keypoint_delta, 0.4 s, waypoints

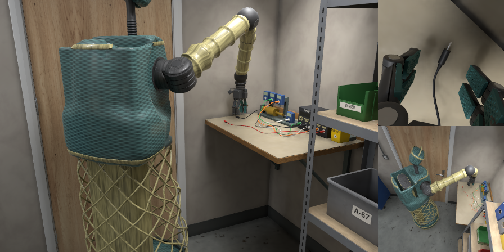R 324 515 2122, 0 100 -1, 71 1 70, 70. Base. Camera 564, 0 28 96, 100 2 0

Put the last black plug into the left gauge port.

R500506500528500534472500464
